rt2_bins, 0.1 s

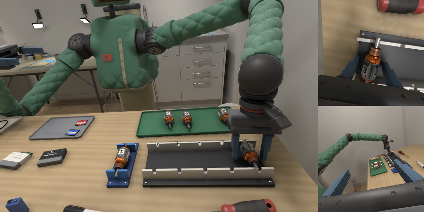R 650 -76 1095, -8 99 -7, 99 7 -7, 110. L 794 608 834, 11 0 -99, 1 -100 0, 58. Camera 1172 466 1184, -86 -19 -47, -16 98 -10

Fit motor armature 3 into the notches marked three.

0 128 128 128 128 128 128 0 128 128 128 128 128 127 212
